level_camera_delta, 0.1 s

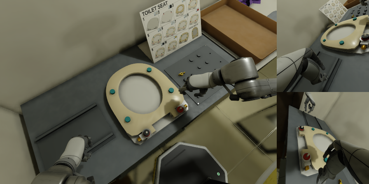R 217 603 289, -4 100 1, -98 -4 20, 22, tips 15 24 122, 17 77 124, 7 47 80, -11 43 71. L -225 606 51, 0 100 0, 7 0 -100, 5, tips 16 -35 135, 17 -65 135, 7 -47 81, -11 -43 71. Base. Camera 711, -4 89 46, 100 4 0

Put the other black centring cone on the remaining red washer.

R552502540500500499499t500500500i500500500m500500500r500500500 L500500500500500500499t500500500i500500500m500500500r500500500
